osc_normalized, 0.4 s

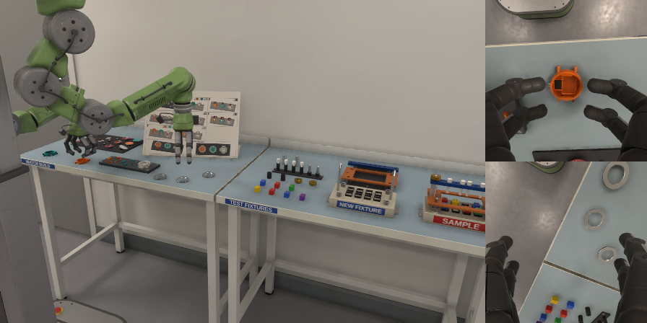R 372 -367 135, 0 0 -100, 89 46 0, 126, tips 18 -74 147, 18 74 147, -18 74 147, -18 -74 147. L 419 157 31, -1 0 -100, 8 100 0, 45, tips 19 30 130, 18 -30 131, -18 -30 131, -18 30 131. Base. Camera -781 -1063 612, 86 36 -36, 39 -92 1

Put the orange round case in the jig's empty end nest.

[0.000, 0.000, 0.000, 0.000, 0.000, 0.000, -1.00, 0.000, 0.000, 0.000, 0.000, 0.000, 0.000, 0.000, 0.000, 0.000, 0.000, 0.000, 0.000, -0.005, 0.003, -0.136, -0.005, -0.010, -0.014, 0.29, 0.000, 0.000, 0.000, 0.000, 0.000, 0.000, 0.000, 0.000, 0.000, 0.000, 0.000, 0.000, 0.000, 0.000, 0.000]
